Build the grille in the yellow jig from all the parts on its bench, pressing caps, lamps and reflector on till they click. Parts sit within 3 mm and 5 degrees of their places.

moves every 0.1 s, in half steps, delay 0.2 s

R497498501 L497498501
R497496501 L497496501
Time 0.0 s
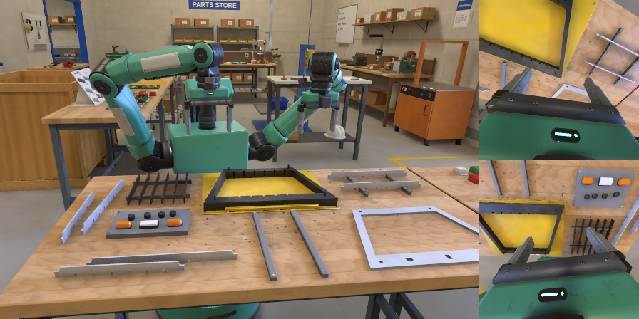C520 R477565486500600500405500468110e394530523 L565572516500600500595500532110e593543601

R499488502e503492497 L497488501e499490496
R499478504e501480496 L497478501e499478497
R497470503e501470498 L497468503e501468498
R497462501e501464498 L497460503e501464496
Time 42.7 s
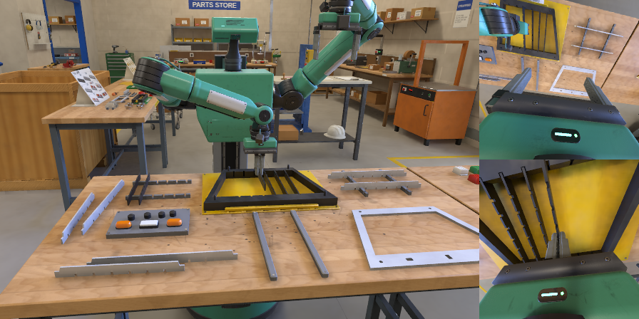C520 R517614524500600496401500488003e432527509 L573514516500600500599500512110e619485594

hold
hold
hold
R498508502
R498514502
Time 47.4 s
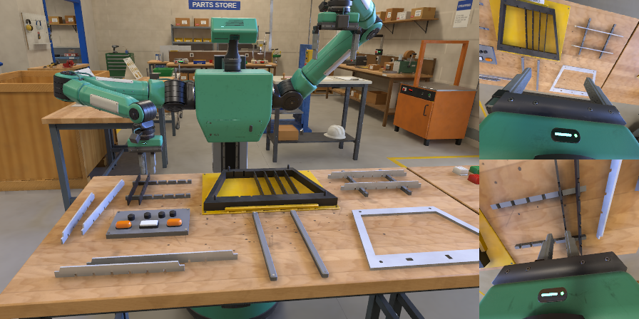C520 R418613520501600500401501488024e339543564 L572514516500600500599500512110e618485594

hold
hold
hold
hold
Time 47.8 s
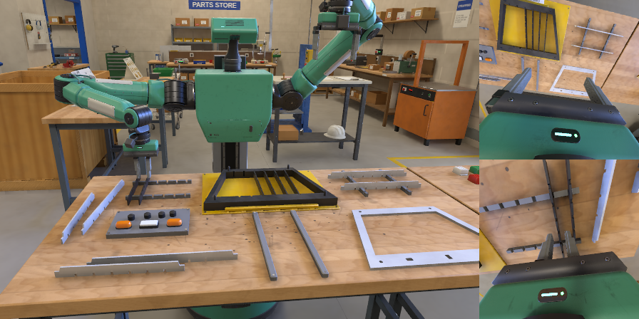C520 R415617520501600500401501488024e337546567 L573514516500600500599500512110e618485594

hold
R502500502
R504500503
R504498503
hold
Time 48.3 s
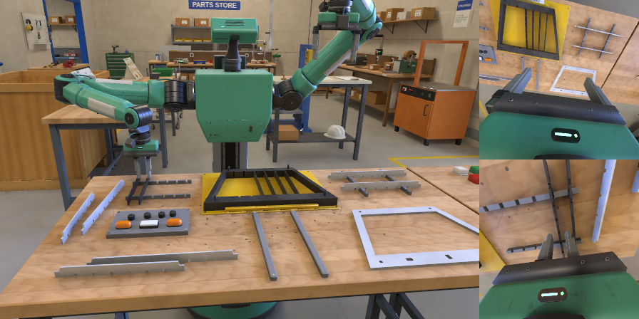C520 R416617520500600500401500488024e337546567 L573514516500600500599500512110e618485594

hold
hold
R500518502
R502536502
R502540500e502518488
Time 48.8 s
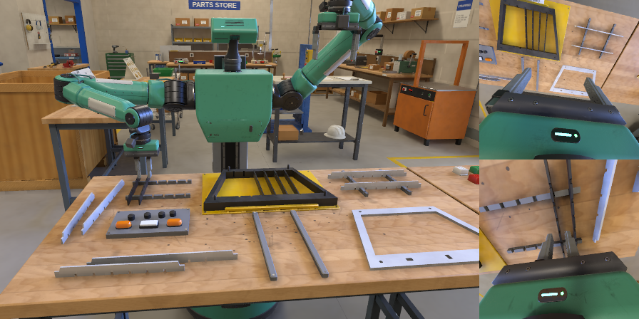C520 R416617520500600500401500488024e338546567 L573514516500600500599500512110e618485594

R500532500
R500518502
hold
R502498502
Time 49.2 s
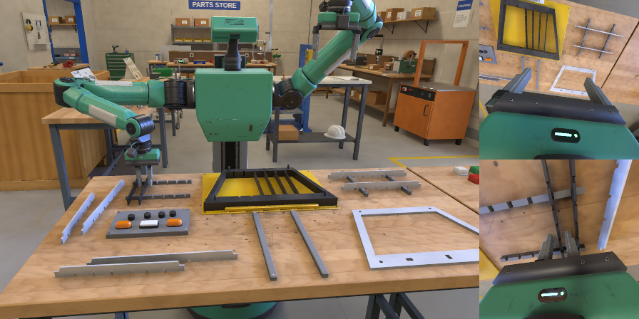C520 R416625520500600500401500488024e338549565 L572514516500600500599500512110e619485594

R502498502500500500476
hold
R500498502
hold
hold
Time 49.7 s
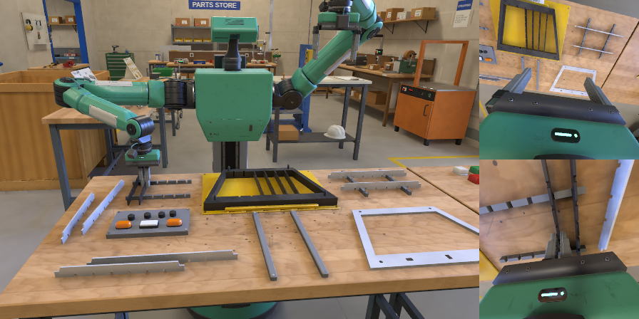C520 R416625520500600500401500488004e338549565 L573514516500600500599500512110e619485594

hold
R500476502
R502452502
R512434502
R528428502
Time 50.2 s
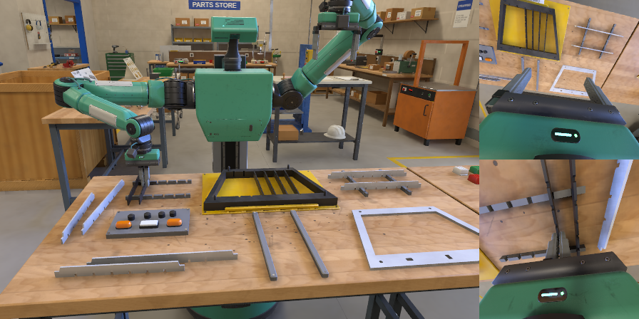C520 R416624520500600500401500488003e338549566 L573514516500600500599500512110e619485594

R556444504
R582468506498500500500e543454427
R596486506e564454410
R602494507e572458405
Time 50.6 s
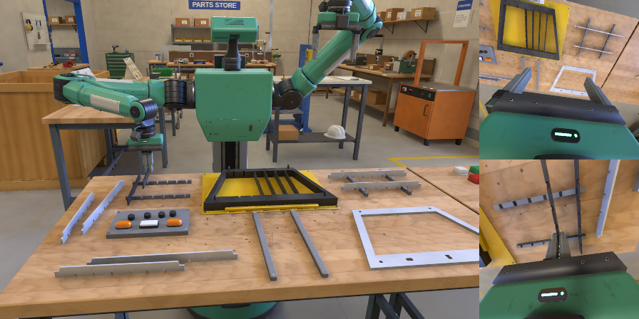C520 R422610520500600500401500488003e340544561 L572514516500600500599500512110e619485594

R604498507e582464405
R602500507498500498500e585468413
R602500507e593474418
R604500507e598476423
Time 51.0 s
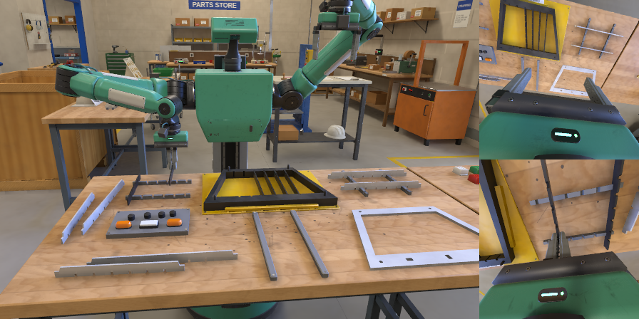C520 R444608521500600499401500488003e356534541 L573514516500600500599500512110e618485594

R604498507498500500500
R602498505
R602498507498500498500
R602498507498500498500e606494455
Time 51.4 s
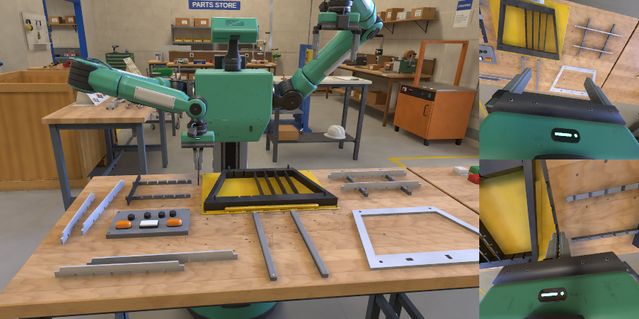C520 R467608522500600498401500488003e378528524 L573514516500600500599500512110e618485594

R600498506e606492463
R598500506e605494471
R592504507498500498500
R578512505
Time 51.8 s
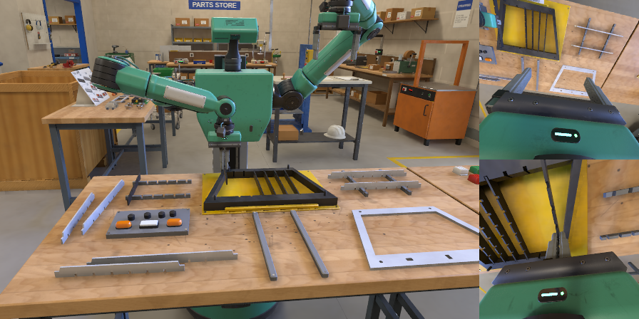C520 R492608522500600497401500488003e408526512 L573514516500600500599500512110e618485594

R550524503
R522530501
R504520503
R498506502498500500500
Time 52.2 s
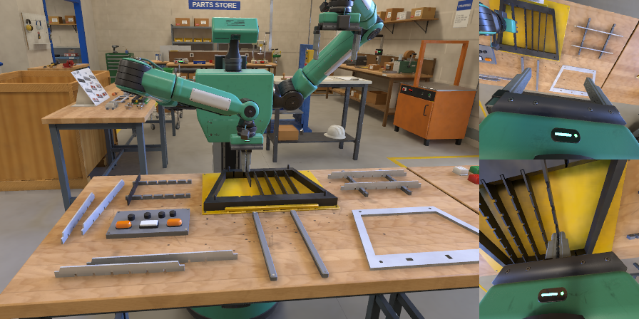C520 R506611523500600496401500488003e420528510 L573515516500600500599500512110e618485594

hold
hold
hold
hold
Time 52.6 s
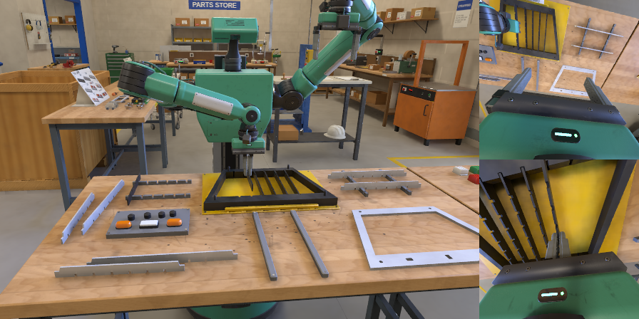C520 R507614523501600496401500488003e421530509 L573514516500600500599500512110e618485594

R496498501
hold
R496498501
hold
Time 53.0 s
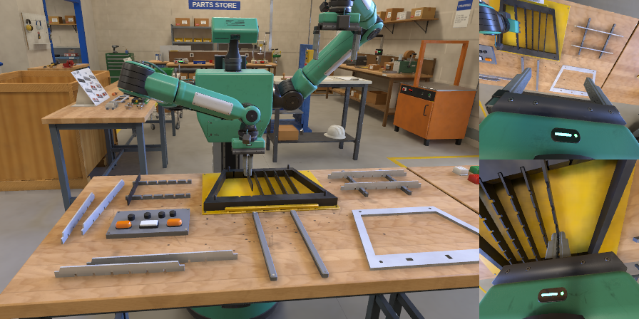C520 R507614523501600496401500488003e421530509 L573514516500600500599500512110e619485594

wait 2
R500506502
R500514502
R498514502
R498512502
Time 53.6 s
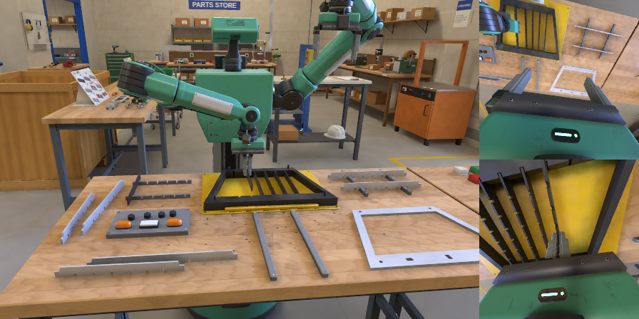C520 R507615523501600496401500488003e421530509 L573514516500600500599500512110e619485594

R497508506
R497504506
R497506504504500501500
R498510502508500499500
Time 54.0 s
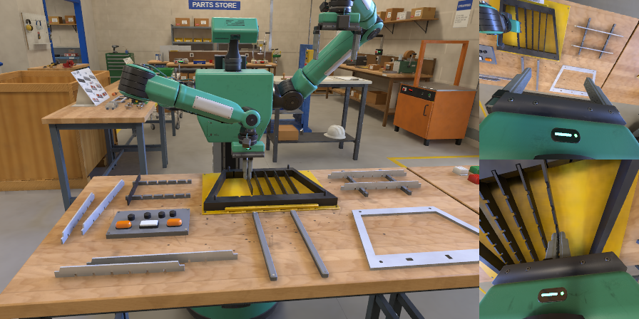C520 R507618523500600496401500488003e421532508 L573515516500600500599500512110e619485594

R498516502
R498518502502500500500
R500516502
R500514502
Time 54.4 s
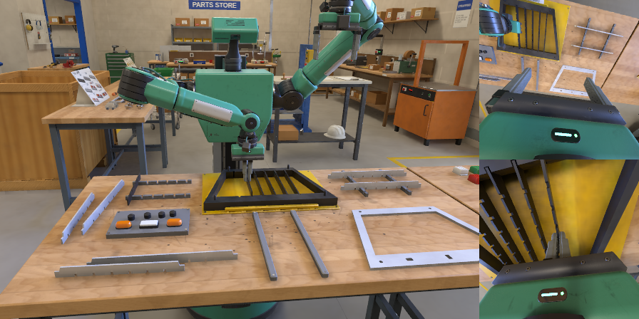C520 R507621523501600500401501488003e421535507 L573514516500600500599500512110e619485594

Re504498501
hold
hold
hold
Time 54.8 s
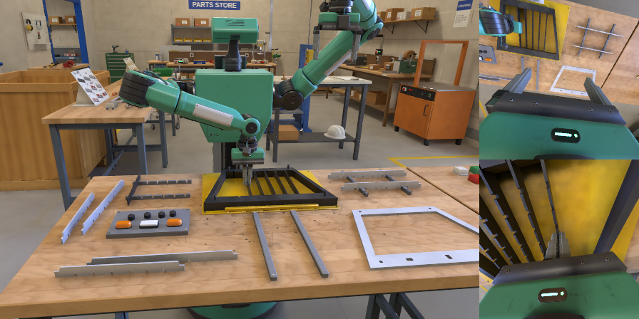C520 R507624523500600500401500488003e422536507 L573515516500600500599500512110e618485594

R498498502500500500521
hold
hold
hold
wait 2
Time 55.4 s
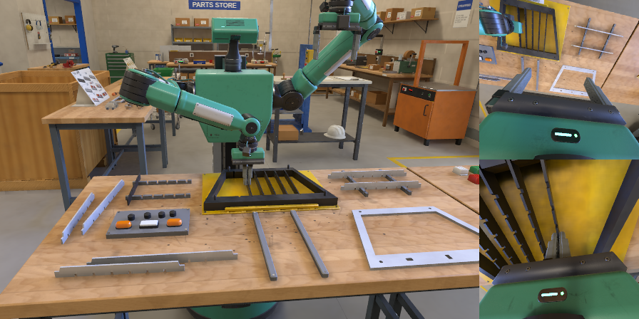C520 R507624523500600500401500488009e422535507 L573514516500600500599500512110e618485594

hold
hold
R498476502 L509518505500510500460e522522491
R492454501 L521542507500520500460e542544486
R472444500 L537562509500528500460
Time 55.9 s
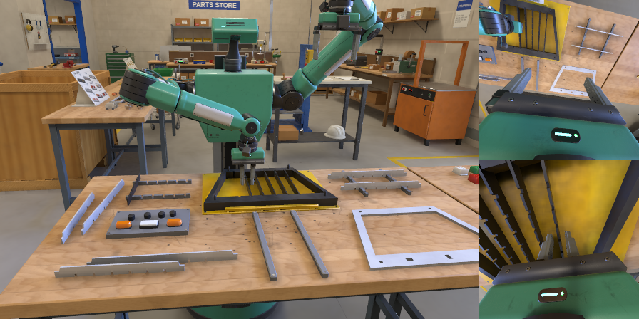C520 R507623523500600500401500488024e422535507 L573515516500600500599500511108e618485594

R448448499 L545574511500534500460
R420466496 L545578513498538500460
R399488498 L543578512498538500460e547558513
R391498496 L543580512500538500460e540556514
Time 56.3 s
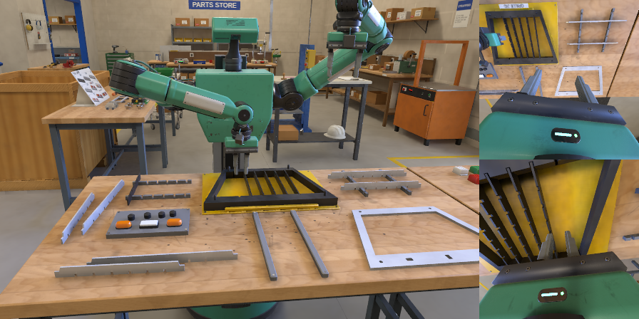C520 R499612523500600500401500488024e414529510 L582530518500600500599500488070e629497594

R391500496 L545580511500538500500e538558516
R394498495 L547580511500538498473
R394498495e393510555 L547578513500538498500
R391500496e394512563 L545580513500538500500
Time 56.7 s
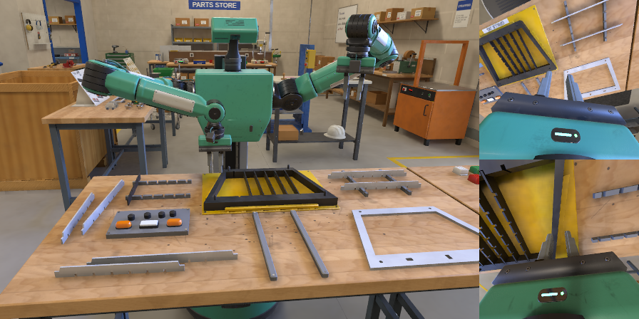C520 R476612522501600500401501488024e390530517 L592548520499600500591501460030e639510598

R393500497e397518570 L545578511500538500500
R393498497e402526577 L545580511500538500500
R393498497e409526584 L545580513500538500500
R394498495e412530590 L547578511498538500500
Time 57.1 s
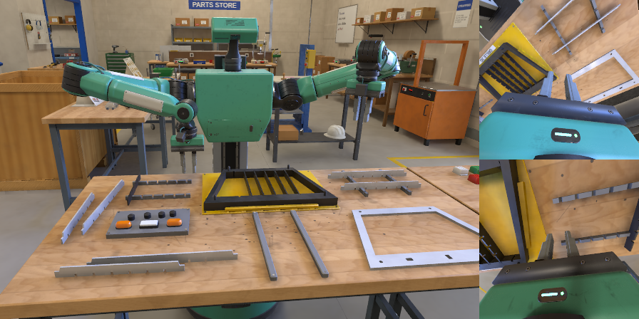C520 R452612521501600500401501488024e366533531 L603566522500600500576501435024e647524603

R394500495e422534594 L547578511498538500500e517562523
R394500495e429538597 L547580511500538498500
R394498495e442538597 L547580511500538498500
R400500496 L545578511498538500500e509550523
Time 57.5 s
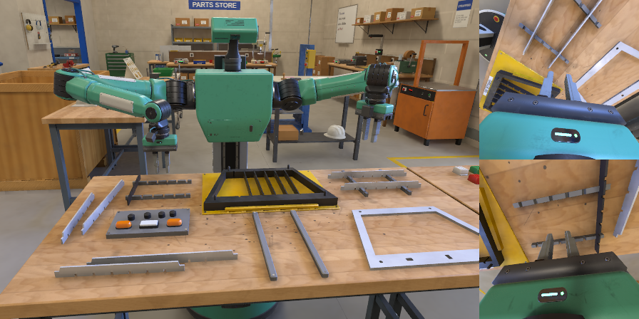C520 R429612520501600500401501488024e346540552 L614584525499600500554500416024e651537609

R410506495 L547580511498538500500
R438518497 L549582511500538500500
R470528498 L543576508500534500500
R490520499 L529566506498524500500
